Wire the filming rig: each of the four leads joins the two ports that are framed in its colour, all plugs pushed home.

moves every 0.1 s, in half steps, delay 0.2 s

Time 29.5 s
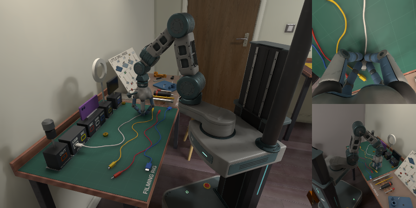C527 R482635488499600498497502600020t500482656i515500655m500521657r480500657e527518466

R500480498
R498468500
R500464500e528494495
R500476500
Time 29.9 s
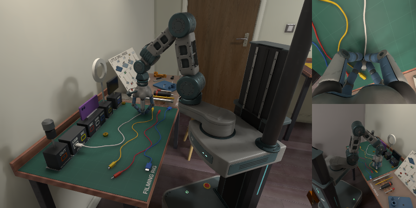C527 R482632487498600498496502600020t500482656i515500655m500521657r480500657e530517465

Rt500501500m500496499
Rr502500499
R500500500t500498501i503500502m500503502r499500501
Rt500499500i500500501m500501500r501500500
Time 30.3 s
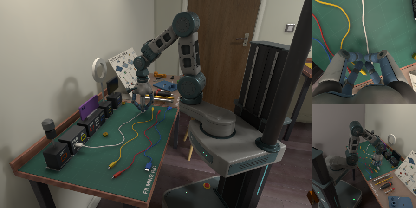C527 R482629487499600498496502600014t500482656i515500655m500516655r484500655e532517465

Rt500497501i504500501m500504501r497500501
Rt500493501i509500501m500509501r491500501
Rt500489501i514500501m500513502r486500502
Ri512500501r488500501
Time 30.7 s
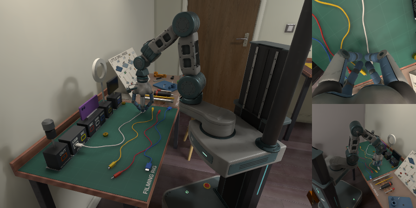C527 R482629488499600498497502600021t500479657i518500656m500519656r482500656e532517465

Rr492500501
hold
hold
hold
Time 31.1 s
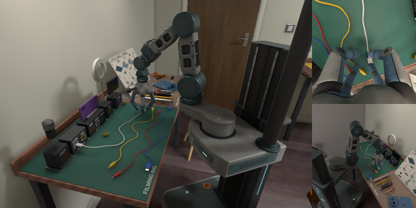C527 R482629488499600498497502600041t500470657i530500657m500530658r470500658e532517465

R500498500
R500496500
hold
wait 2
R496502504500494500500
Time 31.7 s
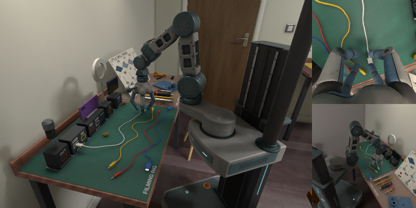C527 R482628488499600498497502600041t500470657i530500657m500530658r470500658e533517464

R495506507500488500500
R491510511500480500500
R489512513500474500500
R489516513500474500500
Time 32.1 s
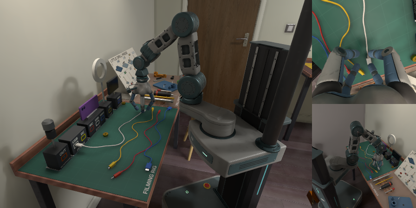C527 R481629489499600498488502599041t500470657i530500657m500530658r470500658e531517466

R491520511500480502500
R495522507500488500500
R498522502t500506500i495500500m500494500r506500500
R500516500t500502500i499500500m500498499r502500499
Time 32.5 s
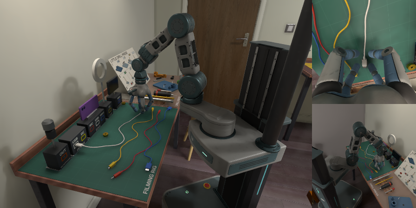C527 R479633491499600497474502596041t500470657i530500657m500530658r470500658e527519469

R500510500t500504499i494500498m500493498r507500498
Rt500505500i496500500m500495500r505500500
R500502498t500504501m500496501r503500501
Rt500504501i498500501m500497501r503500501
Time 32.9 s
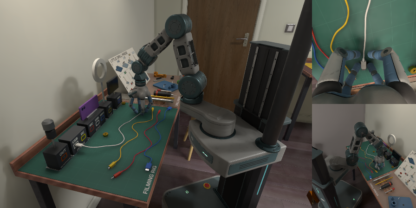C527 R479635492499600498473502596032t500475657i526500656m500525657r475500656e525519470

Rt500504500i496500500m500495500r504500500
Rr504500500
Rt500503499i498500499m500496498r503500499
Rt500504498i495500498m500493497r506500497
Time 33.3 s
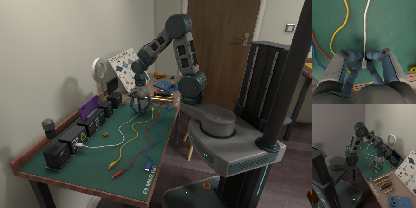C527 R479635492499600498474501596025t500480658i522500657m500524658r479500658e525519470

Ri496500498
R502502498t500503499i496500499m500493498
Rr505500498
R502500498
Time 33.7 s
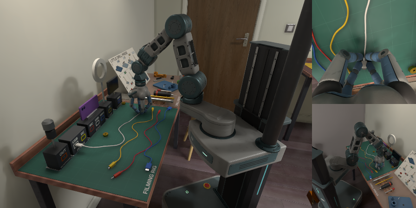C527 R479635491499600498473502596019t500484656i518500655m500522657r481500656e525519470

R502492498
R502480498500500500500
R500468500t500496501i503500502m500498500r500500501
R500464500
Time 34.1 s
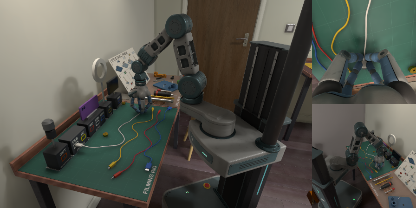C527 R479633491499600498473502596018t500484656i517500655m500521657r481500656e526519469

R498476500t500497501m500497500r500500501
Rt500499501
R500500500
Rm500500499
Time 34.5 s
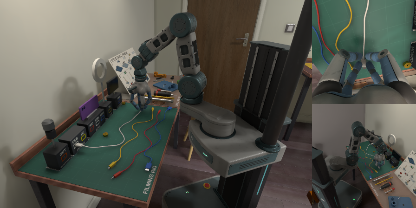C527 R479629491499600498473502596019t500481657i519500657m500519658r480500658e529518467

R500502500m500501500
R500514500
R500524500
R500530500
R500528500
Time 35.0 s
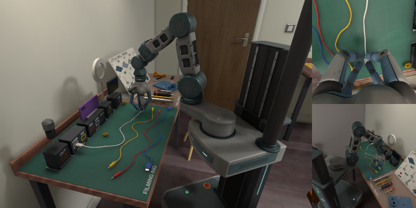C527 R479630491499600498473502596020t500481658i519500657m500519657r480500658e528518468

R500518500
hold
Rm500504503
hold
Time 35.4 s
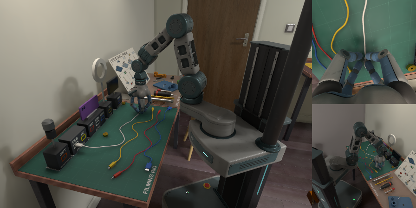C527 R479634492499600499474501596017t500481658i519500657m500516655r480500658e526519469

Rt500494500i506500500m500512504r494500500
Rt500489500i511500500m500520504r489500500
Rm500522504
Rm500524505
Rm500524506
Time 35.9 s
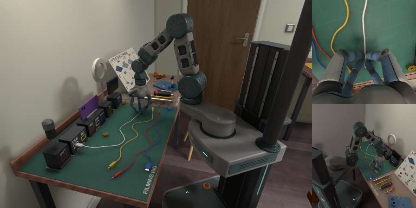C527 R479634491499600499473501596027t500473658i526500657m500519654r474500658e526519469

R500508502m500524506
R500506502m500523506
R500496502m500522506
R500480500m500504502
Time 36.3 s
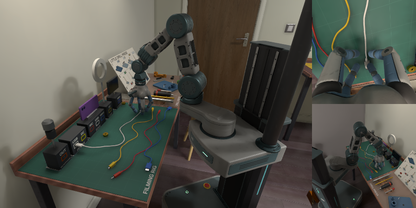C527 R479634491499600499473501596041t500470658i530500657m500530655r469500658e526519469

R502466500m500489499
R500468500m500485498
R500480500m500489498
hold
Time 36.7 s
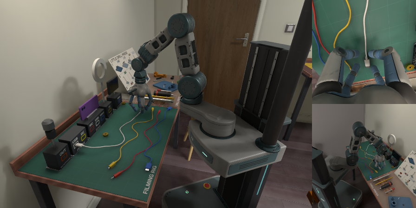C527 R479630491499600498473502596050t500470658i530500657m500539659r469500658e529518467

R500500500
hold
R500502500500498500500
R496506500500492500500
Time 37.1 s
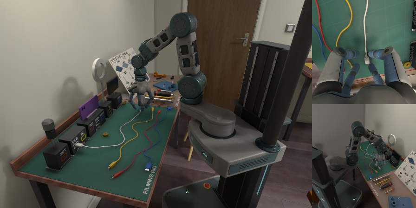C527 R479628491499600498473502596043t500470658i530500657m500532658r469500658e530517467

R494512503500486500500
R492518503500480500500
R492522503500480500500
R494526503500486500500
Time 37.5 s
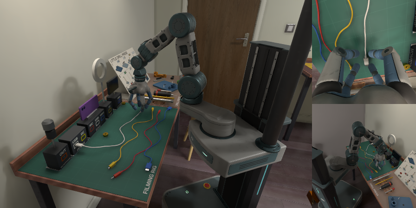C527 R478630492499600498466502594043t500470658i530500657m500531658r469500658e527518468

R496528500t500506500i495500501m500493500r507500500
R498520500t500502500i499500500m500497499r503500499
R500510500t500505498i494500498m500492497r507500497
Rt500505500i494500500m500494500r505500500
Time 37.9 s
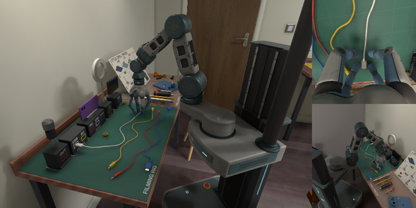C527 R477635492500600498459502591037t500472658i529500658m500529658r472500658e523520470

Ri496500500m500496500r504500500
R502502496i497500501r502500501
Rt500504500i496500500m500496500r504500500
Rm500495500
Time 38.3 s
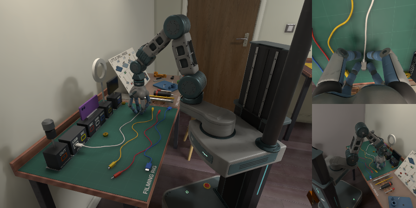C527 R477635492499600498459501591029t500477658i524500657m500526657r477500657e523520470

hold
Rm500494500
Rt500502499i497500499m500495498r503500499
Rt500504499i495500498m500493497r505500498
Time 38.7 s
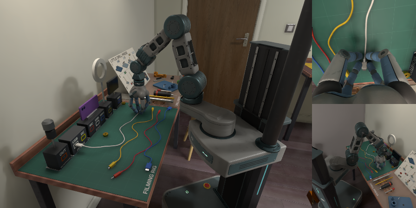C527 R477635492499600499459501591025t500481657i520500657m500525658r480500657e524519470

Rt500499500i500500501m500495499r501500500
Rt500498501i501500501m500495500r500500501
Rm500495500
R502500498m500494499
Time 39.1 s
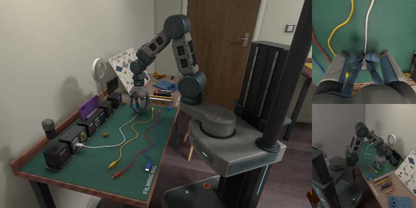C527 R477635492499600499459501591021t500482657i518500657m500523657r480500657e524520470

R502492496m500494499r501500500
R502480498m500494499
R500466500m500495498
R500466500m500500499
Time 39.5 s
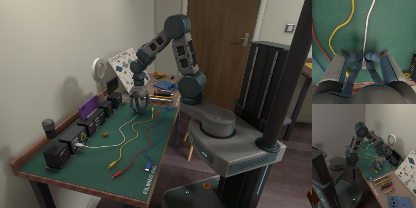C527 R477634492499600498459501591020t500480658i519500657m500519658r479500658e525519469

R500480500m500502500
hold
Rm500502501
hold
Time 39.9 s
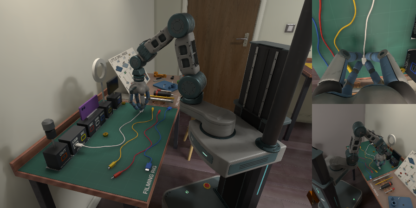C527 R477629492499600498459502591018t500480658i519500657m500518657r480500658e528518468

Rt500491500i510500500m500510500r491500500
Rt500489500i512500500m500512500r489500500
hold
hold
Ri502500500m500502500
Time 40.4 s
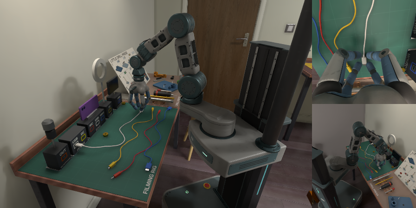C527 R477629492499600498459502591036t500472658i527500657m500527657r473500658e528518468

hold
hold
R500498500
R500496500
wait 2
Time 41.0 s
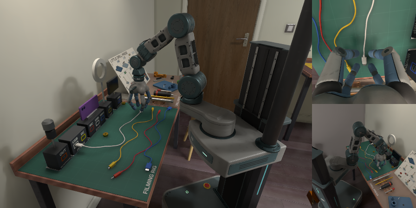C527 R477628492499600498459502591042t500469658i530500657m500530657r470500658e528518468

hold
R503508512502494500500
R507516523504488500500
R507522523504488500500
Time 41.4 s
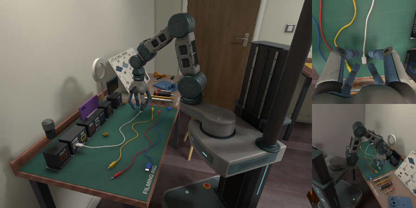C527 R477629493500600498457501590042t500469658i530500657m500530657r470500658e528518468

R504524516502492500500t500506500i494500500m500494500r506500500
R503524508t500511500i490500500m500490500
R502522504t500506500i493500500m500495500r506500500
Rt500506500i495500500m500495500r506500500
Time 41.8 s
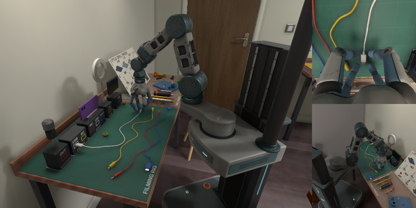C527 R478634497500600500452500588033t500474658i526500658m500526658r473500658e525519471

R500504500t500502499i497500499m500497499r504500499
Rt500505498i494500497m500493497r507500497
Rr506500497
Rt500504499i494500498m500494498r506500498
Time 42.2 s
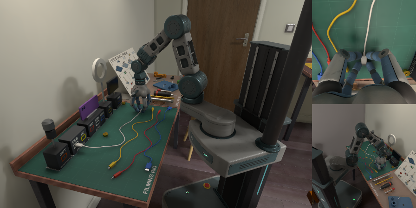C527 R479635497500600500452500588023t500479657i521500657m500521657r478500657e524520472

Rt500504499i495500499m500496499
hold
Rr505500498
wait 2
R500498500
R500494500
R500490500e510500501
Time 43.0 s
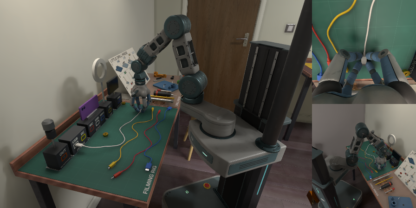C527 R479635497500600500452500588020t500481657i520500657m500520657r479500657e524520472

R500486500t500503499i495500498m500496499r504500499e512498501
R500482500t500497502i503500502m500502502r498500502e512496497
R500480500t500496501i504500502m500503502r497500502e510496495
R500484500e510498495
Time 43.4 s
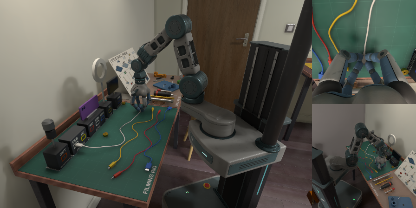C527 R479633497500600500452500588013t500484656i516500656m500516656r484500655e526519471

R500486502e508498497
R500492500
hold
R500500500
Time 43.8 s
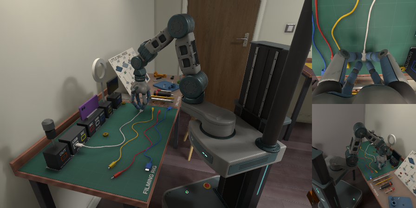C527 R479630497500600500452500588020t500480657i520500658m500519657r481500657e528519471

hold
R500500498t500494500i507500500m500507500r493500500
R497504486498502500500t500491500i510500500m500510500r490500500
R491508475496504500500
R491512475496504500500i505500500
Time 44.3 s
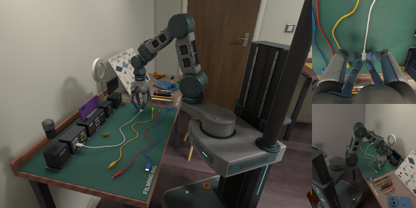C527 R478630496500600499453500588030t500475657i525500658m500524657r476500657e528519470

R494516481498504500500
R497520490
R498520496t500505500i495500500m500495500r505500500
R500516500t500510500r510500500
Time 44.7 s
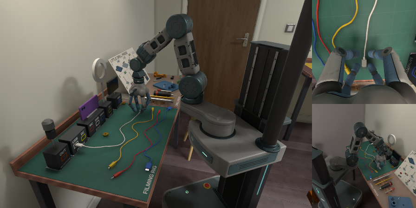C527 R477633492500600498455502589039t500471657i529500658m500529657r471500657e525519470

R500508500t500507500i495500500m500495500r505500500
Rt500504500i495500500m500495500r505500500
Rt500502500i495500500m500495500r503500500
Rt500501500i498500499m500498499r502500499
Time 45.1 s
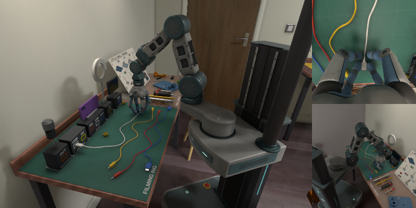C527 R477635492500600498455502589026t500479657i524500658m500524658r478500657e524520470

R500502500t500503498i495500497m500495497r506500497
hold
Rt500504499i495500498m500494498r506500498
Rt500502500
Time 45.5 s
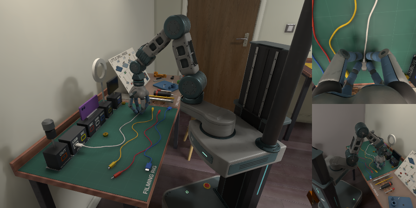C527 R477635492500600498455502589020t500482655i519500655m500521656r480500656e524520471

Ri498500500
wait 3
R500500500
R500498500
R500496500
R500494500
R500494500
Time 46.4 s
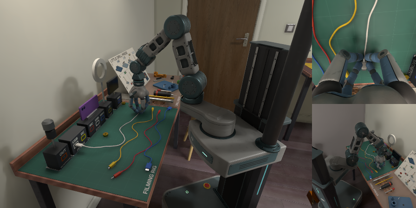C527 R477635492500600498455502589018t500484656i516500655m500521657r481500657e524520470

hold
hold
hold
R506492499500496500500
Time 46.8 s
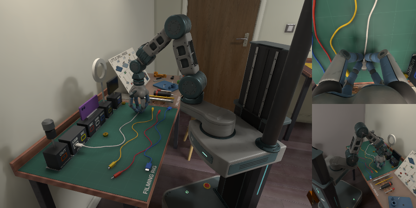C527 R477634492500600498455502589018t500484656i516500655m500521657r481500657e524519470

R512482501500492500500
R523478506502486500500
R533480509502482500500
R543486509502480500500
R549494511502480500500
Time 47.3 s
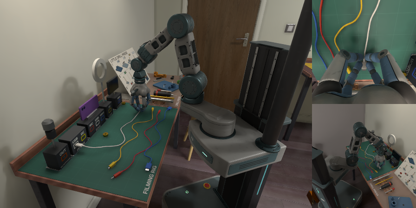C527 R480631492500600499448501586018t500484656i516500655m500521657r481500657e530518469

R549500511502480498500
R547502511500482498500
R539502510500484500500
R529502507502488500500
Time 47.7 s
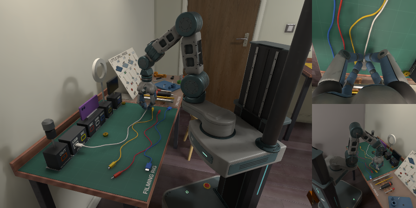C527 R490630495500600500436500577018t500484656i516500655m500521657r481500657e538517469

R514502502
hold
hold
hold
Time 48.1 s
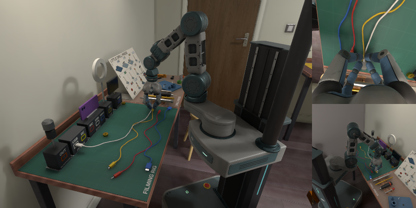C527 R495630496500600501431500572018t500484656i516500655m500521657r481500657e541516468

R500508500
R500516500
R502516498508500499500t500498501i503500501m500498499r502500499
R500510496516500500500t500493501i507500502m500502500r497500500
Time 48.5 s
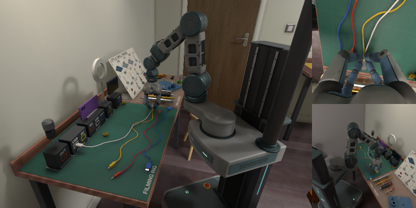C527 R495632496500600500431500573018t500484656i516500655m500521657r481500657e540517469

R499506492518500500500t500491501i510500502m500505500r493500500e503498488
R499506492514500499500t500492501m500505500r493500501e501500492
R501506494510500499500i505500501r493500501e499500494
R499504492508500499500r497500501e502500496
